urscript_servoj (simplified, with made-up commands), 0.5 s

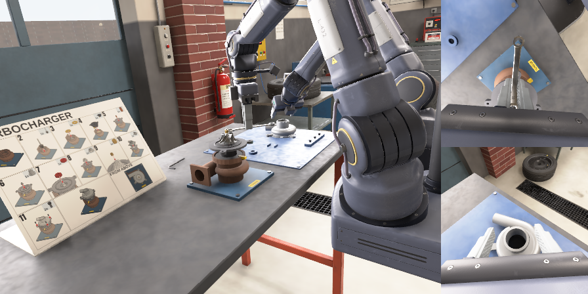R joints 8 32 4 112 70 -47 127, 547 -364 88, 55 -54 -64, -71 -71 -1, 70. L joints -47 33 -27 95 -5 63 -109, 439 49 163, 0 0 -100, -71 70 0, 10. Torso joints 516. Base. Camera -54 775 394, 61 -73 -32, -78 -61 -10
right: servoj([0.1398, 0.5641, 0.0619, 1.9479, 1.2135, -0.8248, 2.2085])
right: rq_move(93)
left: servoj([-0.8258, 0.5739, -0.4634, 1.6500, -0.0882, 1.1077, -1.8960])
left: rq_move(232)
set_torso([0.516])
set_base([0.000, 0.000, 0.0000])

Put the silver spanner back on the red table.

right: servoj([0.1394, 0.5635, 0.0621, 1.9476, 1.2149, -0.8248, 2.2069])
left: servoj([-0.8716, 0.4874, -0.5324, 1.5274, -0.0858, 1.3151, -1.7856])
left: rq_move(254)
set_base([0.000, 0.000, -0.0001])
